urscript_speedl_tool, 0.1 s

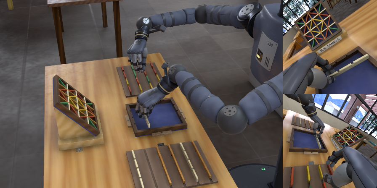R -25 833 1568, 7 94 -33, -41 -28 -87, 23, tips 15 28 124, 24 66 125, 6 67 125, -10 40 66, -22 39 59. L -14 884 1278, -11 99 6, 97 9 22, 2, tips 15 -38 125, 23 -55 126, 7 -55 126, -10 -42 58, -22 -41 52. Base. Camera 929, -2 53 85, 100 3 0

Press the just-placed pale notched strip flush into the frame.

speedl(in_tool([0.000, 0.000, 0.000, 0.00, 0.00, 0.00]), a=5) # right
rq_move(192) # right
set_thumb([0.000, 0.000, 0.000]) # right
set_index([0.000, 0.000, 0.000]) # right
set_middle([0.000, 0.000, 0.000]) # right
set_ring([0.000, 0.000, 0.000]) # right
set_little([0.000, 0.000, 0.000]) # right
speedl(in_tool([0.000, 0.000, 0.000, 0.00, 0.00, 0.00]), a=5) # left
rq_move(254) # left
set_thumb([0.000, 0.000, 0.000]) # left
set_index([0.000, 0.000, 0.000]) # left
set_middle([0.000, 0.000, 0.000]) # left
set_ring([0.000, 0.000, 0.000]) # left
set_little([0.000, 0.000, 0.000]) # left
set_base([0.000, 0.000, 0.00])
